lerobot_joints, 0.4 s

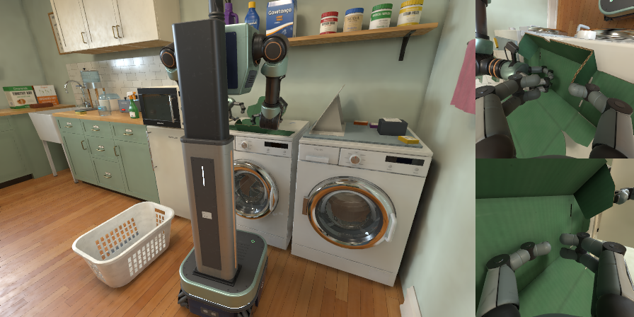R joints 14 -7 88 42 -88 -73, 529 -22 878, 17 75 -64, 13 63 77, 11, tips 0 -14 128, 12 15 131, -12 14 130. L joints 21 -1 93 51 -110 -75, 494 61 950, -8 -73 -68, 6 67 -74, 39, tips 0 28 130, 12 -28 131, -12 -28 131. Torso joints 745. Base. Camera -889 -419 1195, 88 33 -35, 34 -94 -3
{"right_j1.pos": 13.9, "right_j2.pos": -6.5, "right_j3.pos": 88.0, "right_j4.pos": 41.8, "right_j5.pos": -87.9, "right_j6.pos": -73.2, "right_grip.pos": 9, "right_thumb_x.pos": 0.0, "right_thumb_y.pos": -14.0, "right_thumb_z.pos": 128.4, "right_index_x.pos": 11.5, "right_index_y.pos": 14.6, "right_index_z.pos": 130.7, "right_middle_x.pos": -11.5, "right_middle_y.pos": 14.3, "right_middle_z.pos": 130.1, "left_j1.pos": 20.9, "left_j2.pos": -0.8, "left_j3.pos": 93.2, "left_j4.pos": 50.7, "left_j5.pos": -110.3, "left_j6.pos": -74.7, "left_grip.pos": 31, "left_thumb_x.pos": 0.0, "left_thumb_y.pos": 28.3, "left_thumb_z.pos": 129.5, "left_index_x.pos": 11.5, "left_index_y.pos": -27.6, "left_index_z.pos": 130.6, "left_middle_x.pos": -11.5, "left_middle_y.pos": -28.0, "left_middle_z.pos": 131.0, "t1.pos": 745.4, "forward.pos": 0.0, "left.pos": 0.0, "turn_left.pos": 0.0}

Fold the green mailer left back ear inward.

{"right_j1.pos": 13.9, "right_j2.pos": -5.9, "right_j3.pos": 85.5, "right_j4.pos": 43.7, "right_j5.pos": -86.5, "right_j6.pos": -74.9, "right_grip.pos": 21, "right_thumb_x.pos": 0.0, "right_thumb_y.pos": -29.0, "right_thumb_z.pos": 134.4, "right_index_x.pos": 11.5, "right_index_y.pos": 14.7, "right_index_z.pos": 130.5, "right_middle_x.pos": -11.5, "right_middle_y.pos": 14.6, "right_middle_z.pos": 130.3, "left_j1.pos": 31.3, "left_j2.pos": -0.3, "left_j3.pos": 77.9, "left_j4.pos": 44.1, "left_j5.pos": -110.0, "left_j6.pos": -100.9, "left_grip.pos": 31, "left_thumb_x.pos": 0.0, "left_thumb_y.pos": 28.8, "left_thumb_z.pos": 129.9, "left_index_x.pos": 11.5, "left_index_y.pos": -27.4, "left_index_z.pos": 130.4, "left_middle_x.pos": -11.5, "left_middle_y.pos": -28.1, "left_middle_z.pos": 130.9, "t1.pos": 744.5, "forward.pos": 0.1, "left.pos": -0.1, "turn_left.pos": 0.0}
